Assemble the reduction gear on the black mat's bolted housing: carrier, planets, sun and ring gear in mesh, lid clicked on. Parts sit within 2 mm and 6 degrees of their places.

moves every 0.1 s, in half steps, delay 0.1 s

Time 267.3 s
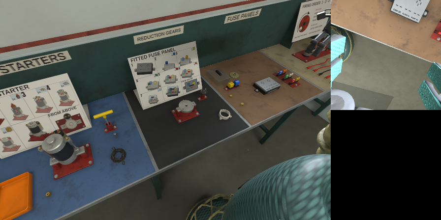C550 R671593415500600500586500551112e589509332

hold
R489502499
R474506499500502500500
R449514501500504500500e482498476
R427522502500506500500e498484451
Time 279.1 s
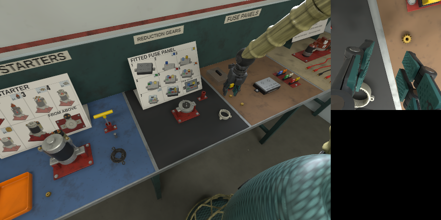C550 R600664423500600506600500492046e622509352

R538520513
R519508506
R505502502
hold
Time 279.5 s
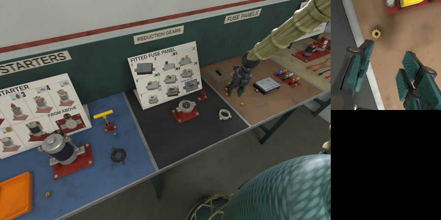C550 R604666425500600507600500493046e624510355

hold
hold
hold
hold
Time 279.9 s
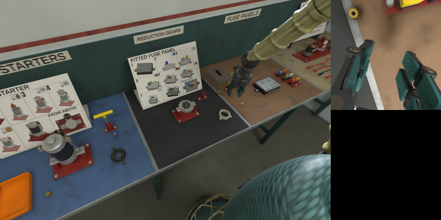C550 R604666425501600507600500493046e624510355

hold
R485500509
R469500519
R447500533
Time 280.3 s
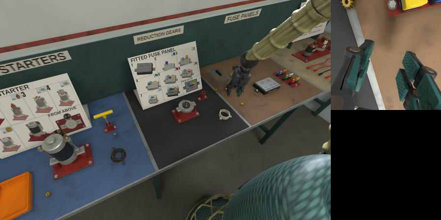C550 R601666427500600507600500493046e621511356

R434500543
R431500545
R437500542
R454500529
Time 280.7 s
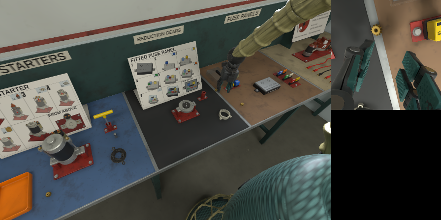C550 R586666436501600506600500492046e612515361

R473498516502500501500
R488498508
hold
hold
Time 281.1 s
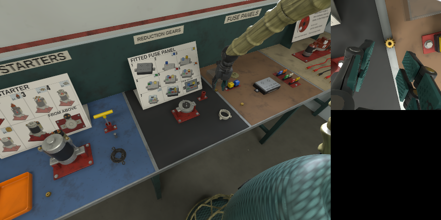C550 R582666438501600507600500492046e609516361

hold
R498500499500506500500
R498502499500512500500
R499504502500520500500
